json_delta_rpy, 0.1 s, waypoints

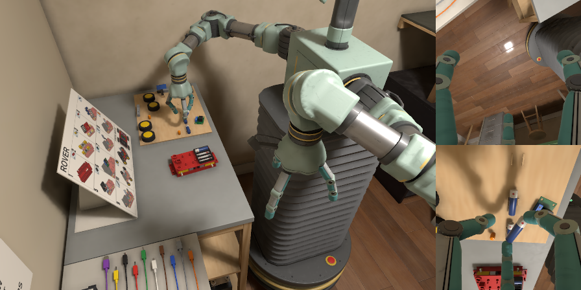R 453 -321 71, 0 0 -100, -89 46 0, 50, tips 0 -30 145, 31 15 146, -31 15 146. L 333 369 313, 0 0 -100, 0 -100 0, 142, tips 0 82 147, 71 -41 147, -71 -41 147. Base. Camera 596 734 825, -20 -72 -67, -96 29 -2

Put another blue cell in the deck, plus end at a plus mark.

{"right": {"position": {"x": -11.1, "y": 95.9, "z": 9.1}, "rotation": {"roll": 0.2, "pitch": 0.4, "yaw": -26.7}, "grip": 0.25, "thumb": {"thumb_x": 0.0, "thumb_y": 0.2, "thumb_z": -0.1}, "index": {"index_x": -6.5, "index_y": -1.6, "index_z": -1.7}, "middle": {"middle_x": 6.4, "middle_y": -1.3, "middle_z": -1.4}}, "left": {"position": {"x": -0.3, "y": 0.2, "z": 0.0}, "rotation": {"roll": 0.0, "pitch": -0.1, "yaw": 0.0}}, "base": {"forward": 0.1, "left": 0.2, "turn_left": 0.0}}
